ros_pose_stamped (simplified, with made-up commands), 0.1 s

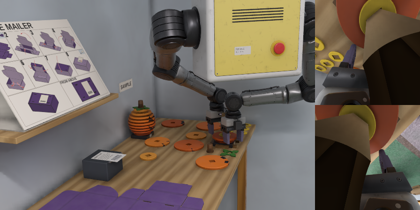R 349 -99 46, 0 0 -100, 18 -98 0, 56. L 489 -74 46, 0 0 -100, -17 98 0, 55. Base. Camera -1084 464 592, 96 -15 -24, -17 -98 -5
right_pose: {position: {x: 0.3487, y: -0.0990, z: 0.0460}, orientation: {x: 0.996, y: 0.088, z: 0.000, w: 0.001}}
right_gripper: {position: 0.0562}
left_pose: {position: {x: 0.4886, y: -0.0740, z: 0.0463}, orientation: {x: 0.088, y: -0.996, z: 0.002, w: 0.000}}
left_gripper: {position: 0.0554}
base: {forward: 0.0000, left: 0.0000, turn_left: 0.000}

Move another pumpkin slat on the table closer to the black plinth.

right_pose: {position: {x: 0.3450, y: -0.1010, z: 0.0590}, orientation: {x: 0.996, y: 0.088, z: 0.000, w: 0.002}}
left_pose: {position: {x: 0.4981, y: -0.0708, z: 0.0633}, orientation: {x: 0.105, y: -0.994, z: 0.000, w: 0.004}}
left_gripper: {position: 0.0624}
base: {forward: 0.0000, left: -0.0001, turn_left: 0.000}
